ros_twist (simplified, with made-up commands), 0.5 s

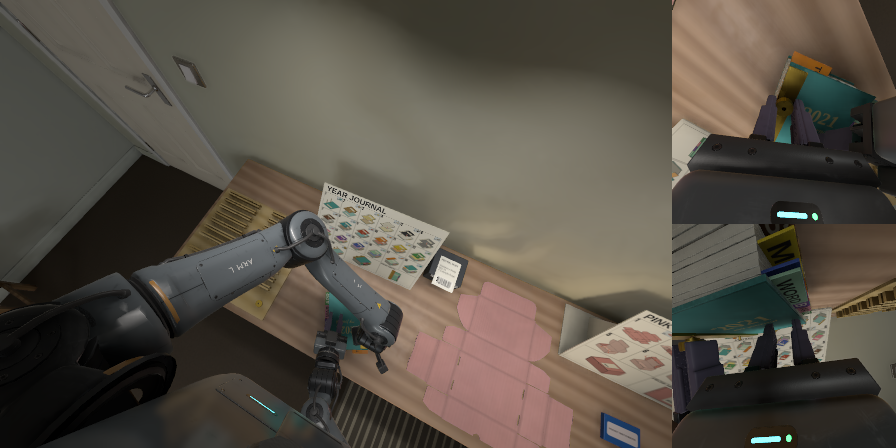R 226 38 79, 79 25 -56, -30 95 0, 23. L 233 -67 84, 0 0 -100, -62 79 0, 24. Base. Head 29 68. Camera 210 27 982, 33 18 -93, 48 -88 0

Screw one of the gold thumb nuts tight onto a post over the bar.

right_twist: {linear: {x: 0.000, y: 0.000, z: 0.000}, angular: {x: 0.00, y: 0.00, z: 0.00}}
right_gripper: {position: 0.024}
left_twist: {linear: {x: 0.000, y: 0.000, z: 0.000}, angular: {x: 0.00, y: 0.00, z: 0.11}}
left_gripper: {position: 0.034}
cmd_vel: {linear: {x: 0.000, y: 0.000}, angular: {z: 0.000}}
head: {pan: 0.00, tilt: 0.00}
